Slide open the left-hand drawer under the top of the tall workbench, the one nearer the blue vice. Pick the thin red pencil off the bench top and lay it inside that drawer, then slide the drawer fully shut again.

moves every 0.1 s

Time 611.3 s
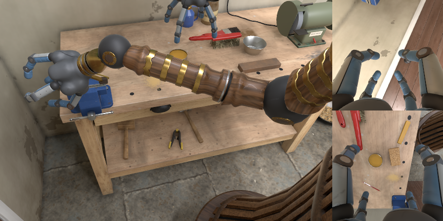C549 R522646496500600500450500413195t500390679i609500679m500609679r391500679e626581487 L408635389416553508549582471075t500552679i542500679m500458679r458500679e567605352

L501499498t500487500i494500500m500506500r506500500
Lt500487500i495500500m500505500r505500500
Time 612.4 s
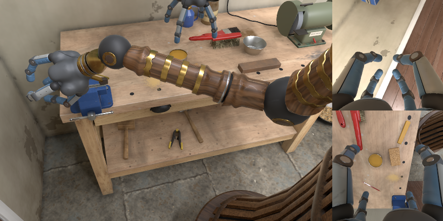C549 R522647496500600500450500413195t500390679i609500679m500609679r391500679e626581487 L408634389416553508549582471049t500535679i535500678m500465678r466500678e567605351

Le490509482
Le488511478
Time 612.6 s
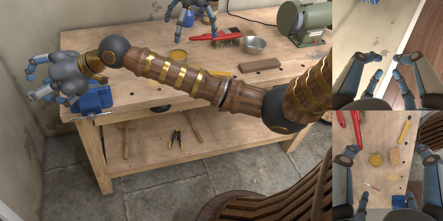C549 R522646496500600500450500413195t500390679i609500679m500609679r391500679e626581486 L408634388416553508549582471049t500535679i535500678m500465678r465500678e565607347

Le487510478
Le487509479
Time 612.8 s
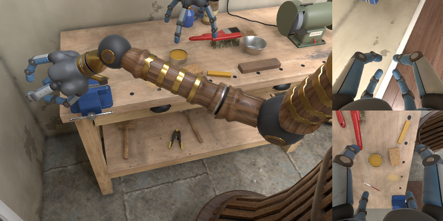C549 R522646496500600500450500413195t500390679i609500679m500609679r391500679e626581486 L408634388416553508549582471049t500535679i535500678m500465678r465500678e563610341

Le488507481
Le488506483
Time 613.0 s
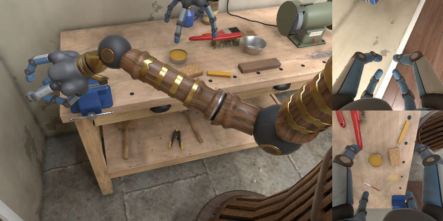C549 R522646496500600500450500413195t500390679i609500679m500609679r391500679e626581486 L408634388416553508549582471049t500535679i535500678m500465678r465500678e560612337

Le489505485
hold
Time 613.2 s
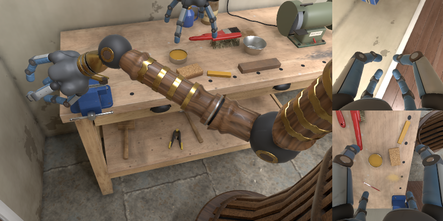C549 R522647496500600500450500413195t500390679i609500679m500609679r391500679e626581486 L408635388416553508549582471049t500535679i535500678m500465678r465500678e558613332

hold
hold
hold
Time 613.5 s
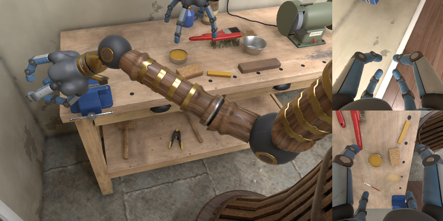C549 R522646496500600500450500413195t500390679i609500679m500609679r391500679e626581486 L408634388416553508549582471049t500535679i535500678m500465678r465500678e558613332

R495501500500497500500t500505500i495500500m500495500r505500500 L514503504506505499500
R490503501500495500500t500511500i489500500m500489500r511500500 L526507509513509497500
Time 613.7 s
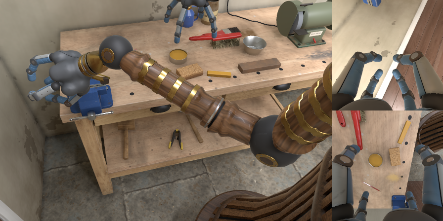C549 R521647497500600500452500412195t500392679i608500679m500608679r392500679e625581487 L410635390416553513548583473049t500535679i535500678m500465678r465500678e558615327

R489503501500494500500t500511500i489500500m500489500r511500500 L528508509514510497500
R489503501500494500500t500509500i489500500m500489500r511500500 L527508508514510497500
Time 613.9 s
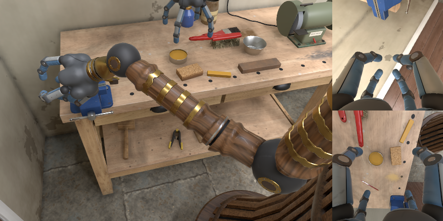C549 R519648497500600499456500410178t500401679i599500679m500599679r401500679e622580488 L416637393418553524548585478049t500535679i535500678m500465678r465500678e556617314

R489503502500495500500t500506500i489500500m500489500r511500500 L527508510514510497500
R489504503500494500500t500505500i489500500m500489500r511500500 L530508512515512497500e486500446
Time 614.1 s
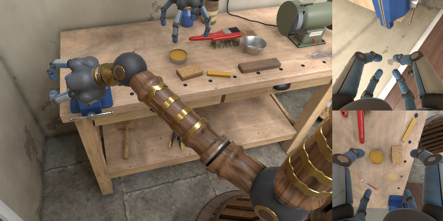C549 R516649498501600499460499408167t500405679i592500679m500592679r408500679e619579489 L422638396421551535548586484049t500535679i535500678m500465678r465500678e552618299

R486505504500492500500t500506500i489500500m500489500r511500500 L538511515518514497500e492497446
R483506504499491501500t500507500i489500500m500489500r511500500 L546514516521516497500
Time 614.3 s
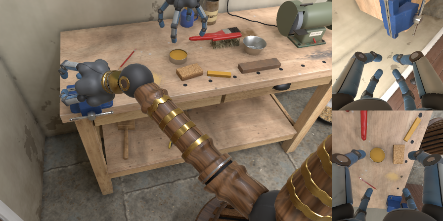C549 R513650499501600499466499406157t500409679i586500679m500586679r414500679e616577490 L430641400426546549549587491049t500535679i535500678m500465678r465500679e551617287

R482506504500490501500t500508500i489500500m500489500r511500500 L551515518523517497500
R481507504500490501500t500508500i489500500m500489500r511500500 L552515517523516497500
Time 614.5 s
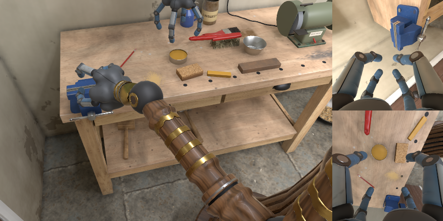C549 R509652500501600498473498404145t500414679i579500679m500579679r421500679e612576490 L441644406434538565550587500049t500535679i535500678m500465678r465500679e550616276

R481507503500490500500t500509500i489500500m500489500r511500500 L553515517523516498500
R481507504501489501500t500509500i489500500m500489500r511500500 L553516517522516499500
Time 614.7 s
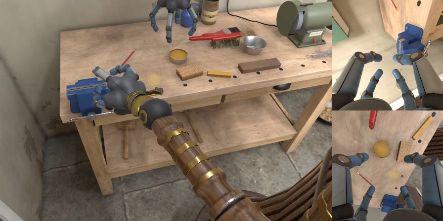C549 R504654501502600498481498402132t500420679i572500679m500572679r428500679e607574491 L453647411442527577551586509049t500535679i535500678m500465678r465500679e551614270

R481508504501489501500t500509500i488500500m500488500r512500500 L553516517521515500500
R481508504501489501500t500509500i488500500m500488500r512500500 L554515517520514500500
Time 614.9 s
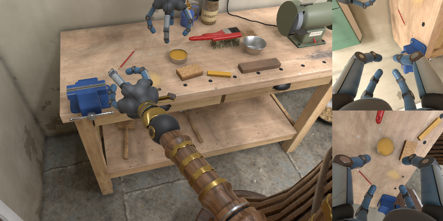C549 R501656502501600498488498401123t500424679i567500679m500567679r433500679e602573491 L462649414449517584552584515049t500535679i535500678m500465678r465500679e552614268

R481507503501489501500t500510500i488500500m500488500r512500500 L555514517519513500500
R481507503502489501500t500512500i487500500m500487500r513500500 L555514516518512500500
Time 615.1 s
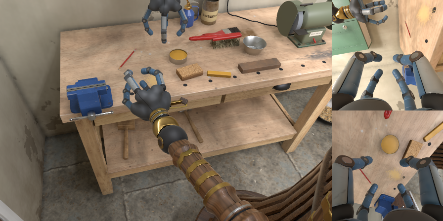C549 R496658503501600498496498400109t500430679i559500679m500559679r441500679e597571491 L474652419457504590554582522049t500535679i535500678m500465678r465500679e553615270

R483506503502490501500t500512500i487500500m500487500r513500500 L551513513516510500500
R485505502502491501500t500513500i487500500m500487500r513500500 L545511511513509501500
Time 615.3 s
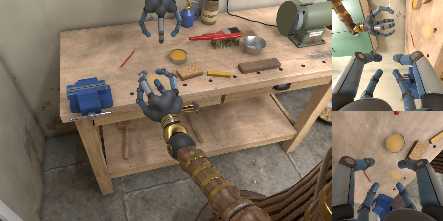C549 R491660504501600500507499400090t500440679i549500679m500550679r450500679e592570490 L488655423466489593556578529049t500535679i535500678m500465678r465500679e553615274

R488504501501493501500t500513499i487500499m500487499r513500499 L536508509510507501500
R492503500501495501500t500513499i487500499m500487499r513500499 L526505506507505500500
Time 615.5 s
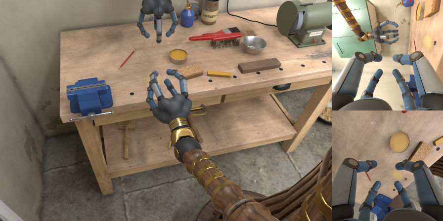C549 R488661504501600500513500401073t500449679i542500679m500542679r458500679e589569490 L497657426471482594557576532049t500535679i535500678m500465678r465500679e553616278

R497500499t500513500i487500500m500487500r513500500 L514502502
R499499498t500512500i489500500m500489500r511500500 L505500500
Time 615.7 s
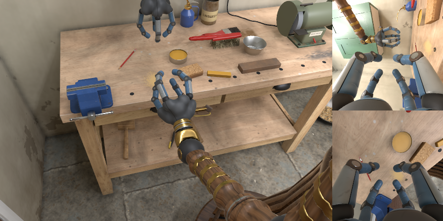C549 R487662505501600501515501401057t500457679i534500679m500534679r466500679e588569490 L500658427473479594558575533049t500535679i535500678m500465678r465500679e553617279

Rt500512500i495500500m500495500r505500500
Rt500512500i496500500m500496500r504500500
